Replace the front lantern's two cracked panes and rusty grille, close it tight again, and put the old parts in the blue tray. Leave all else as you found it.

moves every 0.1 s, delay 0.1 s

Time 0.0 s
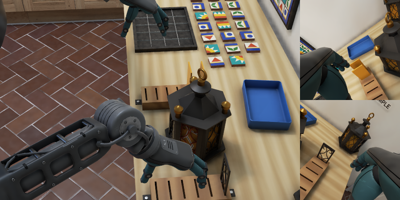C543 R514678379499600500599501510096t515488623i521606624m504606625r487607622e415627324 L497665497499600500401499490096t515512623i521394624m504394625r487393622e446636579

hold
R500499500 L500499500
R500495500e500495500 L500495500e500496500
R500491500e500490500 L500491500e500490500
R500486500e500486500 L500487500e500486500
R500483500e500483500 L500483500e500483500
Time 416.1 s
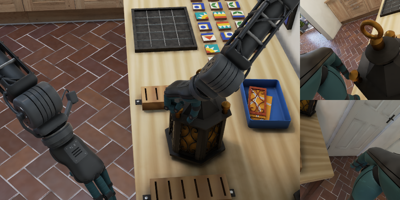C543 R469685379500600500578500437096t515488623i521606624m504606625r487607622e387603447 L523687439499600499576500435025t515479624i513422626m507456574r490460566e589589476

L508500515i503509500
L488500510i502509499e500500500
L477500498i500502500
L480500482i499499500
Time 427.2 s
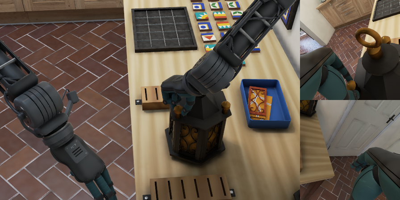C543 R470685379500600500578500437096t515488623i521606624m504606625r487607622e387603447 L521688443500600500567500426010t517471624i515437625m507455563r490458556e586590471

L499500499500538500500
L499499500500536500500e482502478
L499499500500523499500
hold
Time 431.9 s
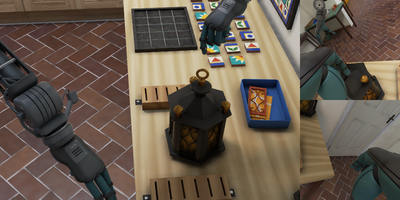C543 R470685379500600500578500437096t515488623i521606624m504606625r487607622e387603447 L547663482500600500569500572041t515492624i515415625m506457574r490460566e593550555

L514505510500483500500
L513505510500484500500
L513504508500485500500
L512503507500487500500
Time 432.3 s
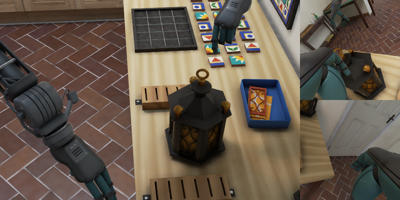C543 R470685379500600500578500437096t515488623i521606624m504606625r487607622e387603447 L552665486500600500551500586041t515492624i515415625m506457574r490460566e591548557

L511503506500488499500
L510502506500488499500
L509502505500489500500
L508503504500490500500
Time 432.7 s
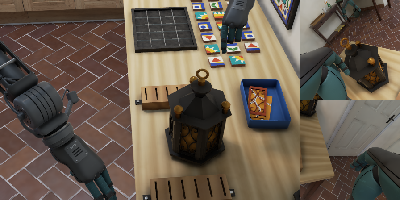C543 R470685379500600500578500437096t515488623i521606624m504606625r487607622e387603447 L557666489500600500535500594041t515492624i515415625m506457574r490460566e587547561

Re500500500 L507503504500491500500e497499503
L507502504500491500500e501497499
L511504505500488500500e502497498
L515506506499484500500e499499501
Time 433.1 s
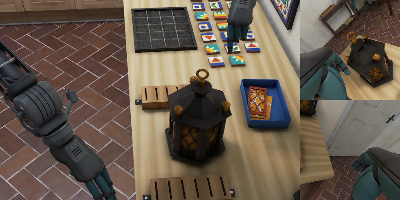C543 R470685379500600500578500437096t515488623i521606624m504606625r487607622e387603447 L561667491500600501521499598041t515492624i515415625m506457574r490460566e584546564

L516504507499482500500e498498502
L516504507499481501500e499498501
L517505507500481501500e502500498
L517506507500481500500e505500495
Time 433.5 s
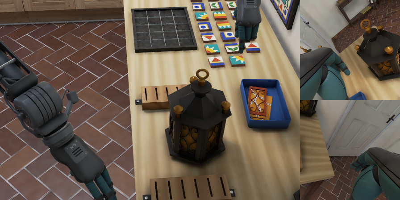C543 R470685379500600500578500437096t515488623i521606624m504606625r487607622e387603447 L568669494500600500494500600041t515492624i515415625m506457574r490460566e584546564

L517507506500481500500e508501493
L517507506500481500500e510503491
L516508506500482500500e510503491
L515509507500482500500e510505491
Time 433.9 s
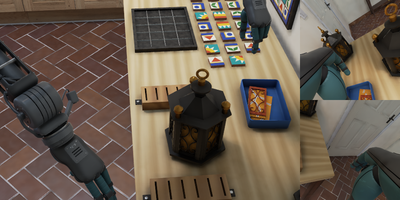C543 R470685379500600500578500437096t515488623i521606624m504606625r487607622e387603447 L575672497500600500466500594041t515492624i515415625m506457574r490460566e587546561

L515510506500481500500
L514511506500481500500
L512513505500481499500
L510516504500481500500
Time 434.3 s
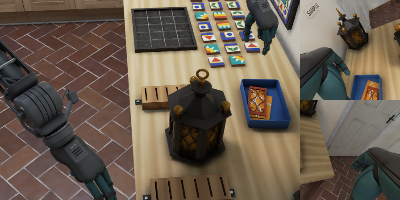C543 R470685379500600500578500437096t515488623i521606624m504606625r487607622e387603447 L581676499500600499441500581041t515492624i515415625m506457574r490460566e591550556

L507515502500483500500e506516488
L505514502501486500500e503516492
L501511502501490500500e501513495
Le501506497
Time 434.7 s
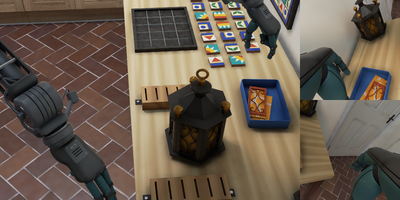C543 R470685379500600500578500437096t515488623i521606624m504606625r487607622e387603447 L584683501500600500424500565041t515492624i515415625m506457574r490460566e593557552

L500500501500499500500
hold
L500500500
Lt500501500i500498500m500500501
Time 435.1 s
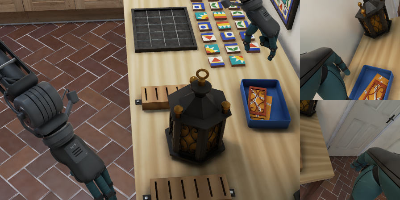C543 R470685379500600500578500437096t515488623i521606624m504606625r487607622e387603447 L584683501500600500423500563041t515492624i515415625m506457574r490460566e593557552

Lt500505501i502493501m499499514
Lt500513500i505486500m498484536
Lt500517499i506486500m499453547
Lt500514498i506487498m501448535
Lm502457513
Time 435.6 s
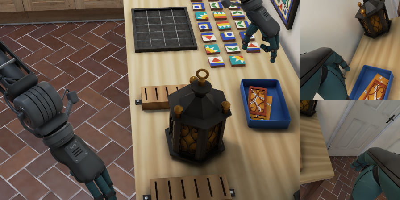C543 R470685379500600500578500437096t515488623i521606624m504606625r487607622e387603447 L584683501500600500423500563079t515507624i521399625m504428620r490460566e593557552

Lt500503499m502476501
Li501499500
Lm500495500
hold
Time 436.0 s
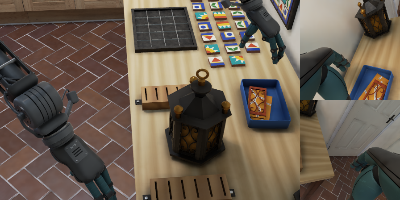C543 R470685379500600500578500437096t515488623i521606624m504606625r487607622e387603447 L584683501500600500423500563096t515512623i523394624m507394625r490460566e593557552

Lt500498501i500501501m500501500
L500496499t500483501i500512501m500512500
L500490497i500513501
L503482488500502500500t500487500i500513500m500512500
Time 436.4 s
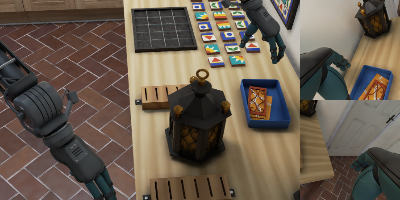C543 R470685379500600500578500437096t515488623i521606624m504606625r487607622e387603447 L584682500500600500423500563086t515502625i523402626m506401625r490460566e593556553

L506476475500505500500i500510500m500512500
L509476462500510499500t500496500i500505500m500505500
L509480453500514500500i500504500m500505500
L510484448500516500500t500493500i500501500m500501500
